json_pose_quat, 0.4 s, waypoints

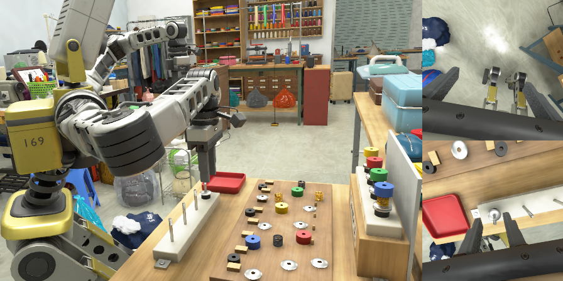R 298 -309 83, 0 0 -100, -65 -76 0, 36. L 404 199 212, 0 0 -100, 0 -100 0, 110. Base. Camera 32 -1014 377, 35 89 -27, 92 -38 -6
{"right": {"position": [0.298, -0.309, 0.083], "rotation": [0.001, -0.938, 0.348, -0.002], "gripper": 0.036}, "left": {"position": [0.404, 0.199, 0.212], "rotation": [0.001, 1.000, 0.000, 0.000], "gripper": 0.110}, "base": [0.000, 0.000, 0.000]}

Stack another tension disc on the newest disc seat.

{"right": {"position": [0.370, -0.344, 0.100], "rotation": [0.000, -0.938, 0.348, -0.001]}}
